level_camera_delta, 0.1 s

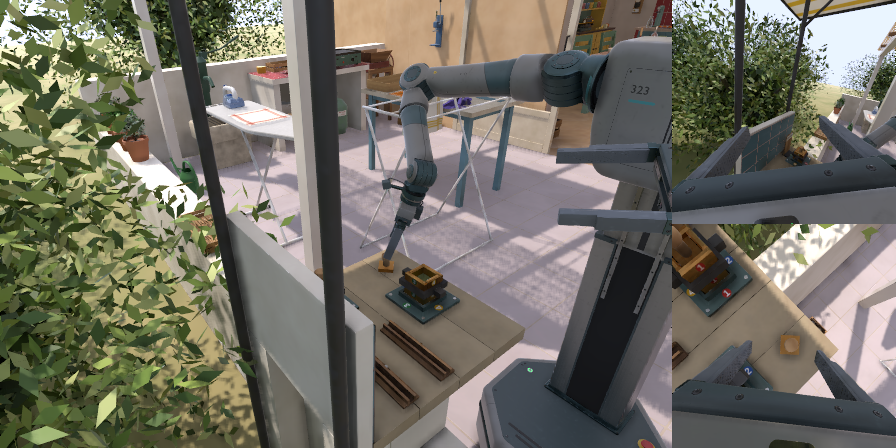R 149 696 1106, -30 95 8, 27 1 96, 116. L 334 260 566, -92 12 38, 33 -30 89, 128. Camera 1583, -2 49 87, 100 4 0

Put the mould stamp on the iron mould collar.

R488505521501489502500 L500500500500500500500
